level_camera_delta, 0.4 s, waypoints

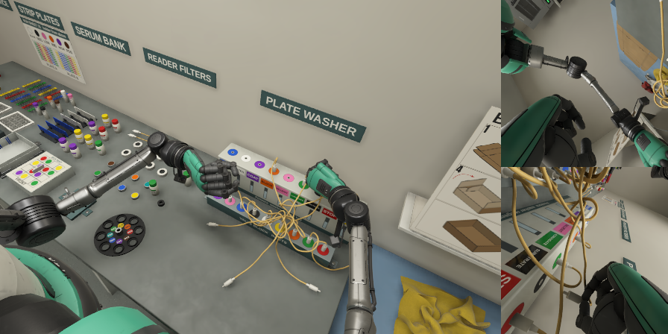R 252 559 559, 43 28 86, -89 -1 45, 0, tips 17 38 106, 19 52 108, 6 46 62, -10 43 55, -22 42 51. L 9 474 442, 99 -10 4, -4 0 100, 6, tips 17 -32 106, 18 -62 108, 6 -44 74, -10 -40 66, -21 -39 59. Base. Camera 754, 5 70 71, 100 -7 0

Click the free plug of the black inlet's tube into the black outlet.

R500500500t502510495i502491495m500500500r501500500l501499501 L500500500500500500499t500500500i500500500m499500500r500500500l500500500
